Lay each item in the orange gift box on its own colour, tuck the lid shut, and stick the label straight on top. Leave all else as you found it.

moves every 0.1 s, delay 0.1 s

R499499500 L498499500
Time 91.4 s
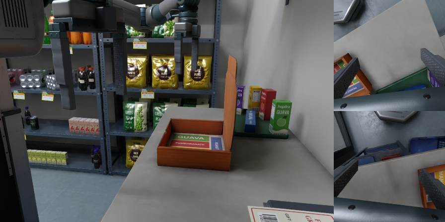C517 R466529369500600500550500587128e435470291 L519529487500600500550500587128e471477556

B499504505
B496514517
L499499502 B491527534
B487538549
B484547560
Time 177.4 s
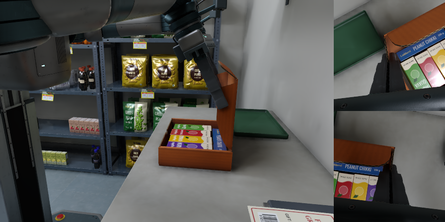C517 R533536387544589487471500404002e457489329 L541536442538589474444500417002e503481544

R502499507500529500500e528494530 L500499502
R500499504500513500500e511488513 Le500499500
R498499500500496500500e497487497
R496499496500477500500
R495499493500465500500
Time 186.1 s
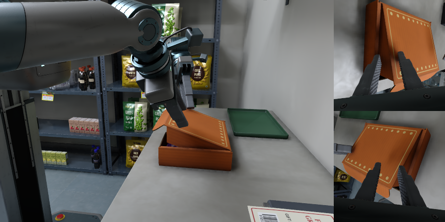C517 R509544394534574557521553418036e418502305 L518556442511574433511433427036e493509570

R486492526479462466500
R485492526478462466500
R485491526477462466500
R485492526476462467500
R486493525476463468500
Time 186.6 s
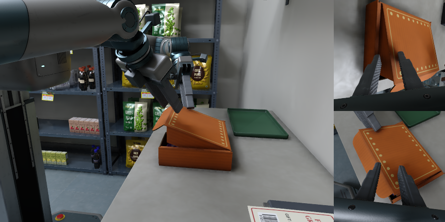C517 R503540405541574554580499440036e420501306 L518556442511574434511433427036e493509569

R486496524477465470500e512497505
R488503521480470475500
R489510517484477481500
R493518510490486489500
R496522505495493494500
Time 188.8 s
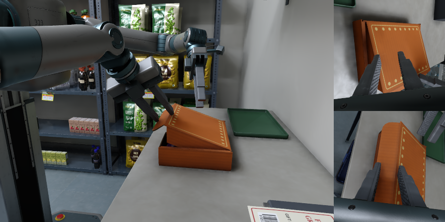C517 R498550414546573551588454487036e423506308 L530548433497574433497433426036e499506556

L541510443499512500500
L538514447499506499500
L533519454
L523526468
L514531480
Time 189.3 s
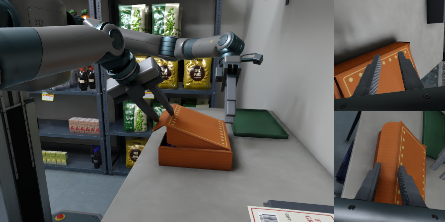C517 R499550414546573551588454487036e423506307 L546554412489573433489432428036e503509529

L504533492
L498530498
L494522502
L493514503
L493506502
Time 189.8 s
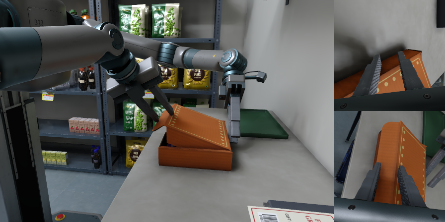C517 R498550414546573551588454486036e422506307 L547567408490573433489432428036e502516522

L495502502
hold
hold
R502500501
R505501500
R509502500
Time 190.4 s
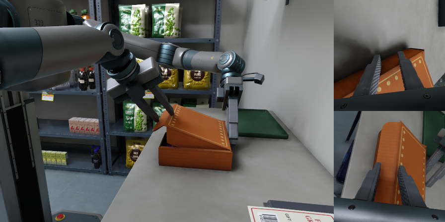C517 R499551413546573551588454487036e423506308 L546568409490573433489432428036e502516523

R512503499
R514504499
R513504499
R510504499
R507504500
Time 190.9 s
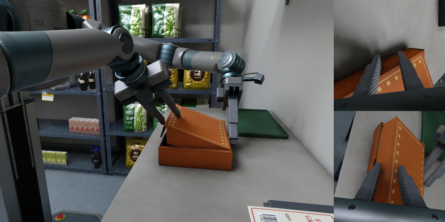C517 R504552413545573552588455487037e425507309 L546568409490573433489432428036e502516523

R504506500
R502508500
R502508500
R502507500
hold
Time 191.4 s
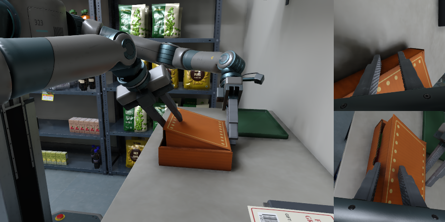C517 R504555413545573552588455487037e425509309 L546568409490573433488432428036e502516523

R502503500
hold
hold
hold
R499500501499501500503
R496499501
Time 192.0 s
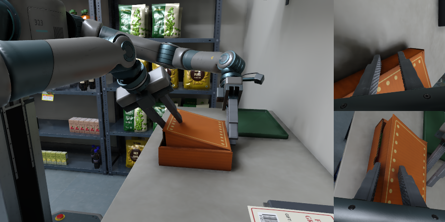C517 R504556413545573552588454487039e425509309 L546568409490573433489432428036e502516523

R492499502
R489498503500500500500
R488502503
R490507503 L497499501
R494512502e498503500
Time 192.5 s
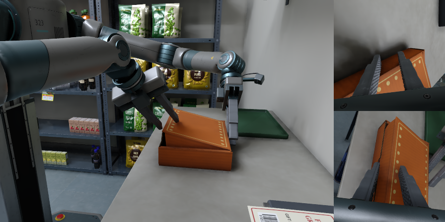C517 R501556413545573551588455487041e423510308 L546568409490573433489432428036e502516523

R497514501
R498514501
R499513501
R499511501
R500510501
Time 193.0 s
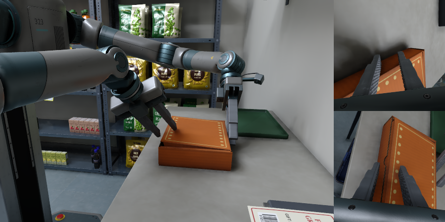C517 R500562413545573551588455487040e422512309 L546568409490573433489432428036e502516523

R500507501
hold
R500501501
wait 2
R499497501500500500490 L500498500
R498492501 L502495500
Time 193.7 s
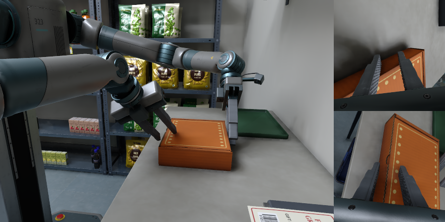C517 R500564413545573551588454487032e422513309 L546568409490573433489432428036e502516523

R496483500 L505485500
R495475497499501499500 L507474502
R496472486497502498500 L505463510
R500473472495504497500 L500457521
R506477453492506495500 L494456537
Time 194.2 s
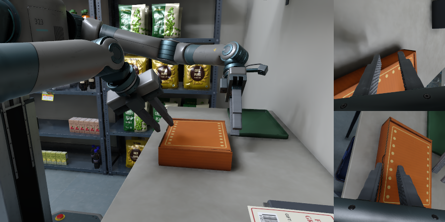C517 R499555408548573548587452486030e419507306 L548557411490573433489432428036e503510525

R511482437489507494500e467478485 L487460552
R515485426488509492500e463477486 L482465564
R516487421487509492500 L479468571
R517488420487510492500 L477470574
R517488419486510492500 L477472574
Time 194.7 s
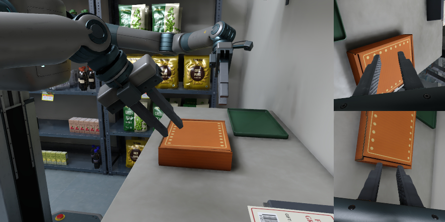C517 R506548377561574529579441485030e402498300 L541542438491573432489432428036e500503554

R517488419486510492500 L479474569e479487560
R516488418486510492500 L482477561
R516487418486510492500 L486482545
R515488419486510493500 L490489530
R514488425487510494500 L494494515
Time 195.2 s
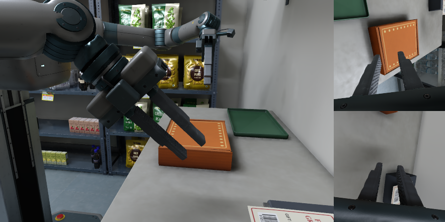C517 R514543340572569504569429487030e390494298 L534532462491573432489432428036e491499575

R512490434489509494500
R509491452492506495500 L499499502
R506493468494504497500
R502495484
hold
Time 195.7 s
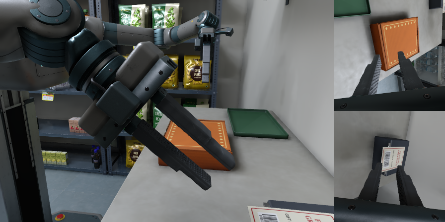C517 R518540319576565490564424490030e386493298 L533532463490573433489432428036e491499576

hold
hold
R501505501499500500490
R504512501
R508523501
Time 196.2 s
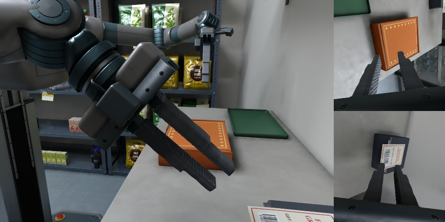C517 R518542319576565489564424491020e387494298 L533532463490573433489432428036e491499576

R511531500500501499500
R514533499e520511503
R517530498
R519520498500500500500
R519513498
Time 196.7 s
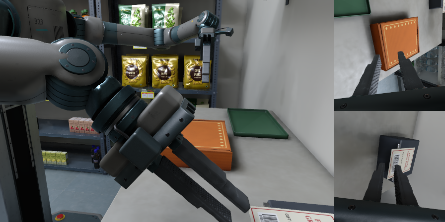C517 R525555318576564488563423490020e394499299 L533532463490573433489432428036e491499576

R518505498
R516499498
R511491499
R506487500
R503487501
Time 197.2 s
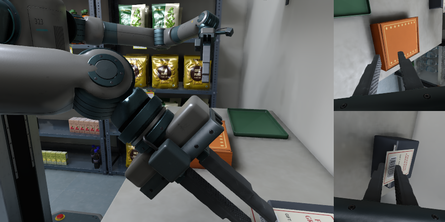C517 R532555317575565489564424490020e400500300 L533532463490573433489432428036e491499576

R502489501
hold
hold
R500498501
hold
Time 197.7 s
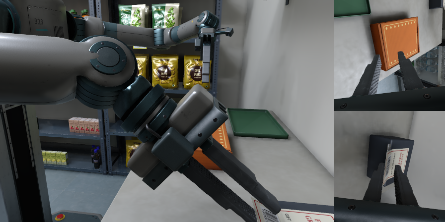C517 R533553317576564488564423490020e400500300 L534532463490573433489432428036e491499576

hold
R499498501500500500480
hold
hold
hold
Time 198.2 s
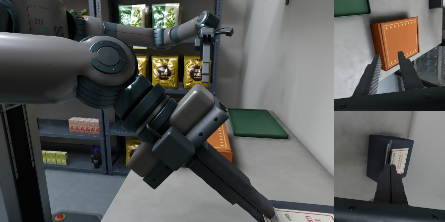C517 R533553317576564489564424490000e400500300 L533532463490573433489432428036e491499576

hold
R499497501
R498495501
R497490501
R496485501
R495480501
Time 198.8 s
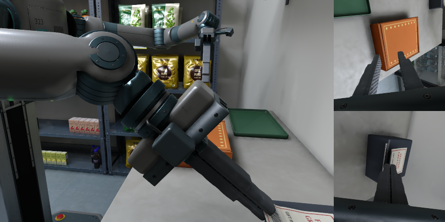C517 R532550317576564488564423490000e400499300 L534532463490573433489432428036e491499576

R494475502
R492471503
R490468507
R487469517
R486473529
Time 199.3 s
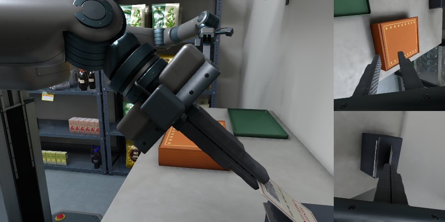C517 R529538319576564488564423490000e397495299 L533532463490573433489432428036e491499576

R485481546
R485487559e518498503
R485493569e526503505
R485495573e535505508
R485496574e542508511
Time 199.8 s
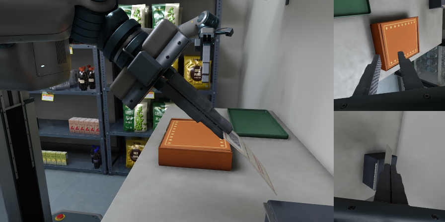C517 R522533344576564488563423490000e404495300 L534532463490573433489432428036e491498576

R485497574e548510514
R488498574e557511520
R490500574e564511526
R495504574e571513535
R499507574e573515542
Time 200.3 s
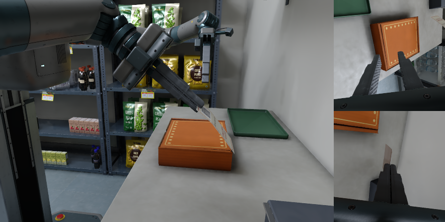C517 R517533377576564488563423490000e429500309 L533532463490573433489432428036e491499576

R502510575e573517548
R503512574e570518555
R503511568e562516557
R502510560e551508550
R501506544e537494539
